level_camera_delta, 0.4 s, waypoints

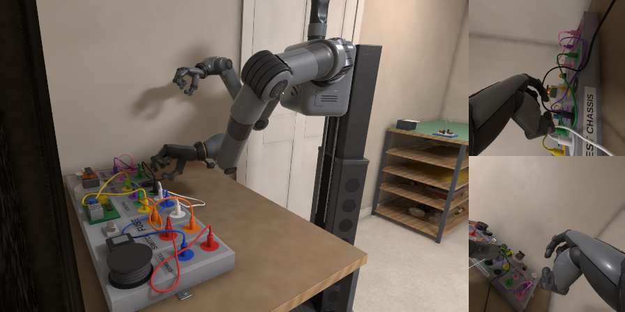R -200 74 1124, -32 83 -45, -52 -55 -65, 9, tips 17 29 108, 26 64 109, 6 44 75, -13 40 67. L -228 309 832, -53 58 -63, 84 46 -29, 9, tips 17 -28 108, 26 -64 109, 6 -44 75, -13 -40 67. Base. Camera 408, 1 28 96, 100 -4 0

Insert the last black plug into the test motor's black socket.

R500500500500500500501t500500500i500500501m500500500r500500500 L512448541529497496501t501500499i500499500m500500500r500500501 B500500500
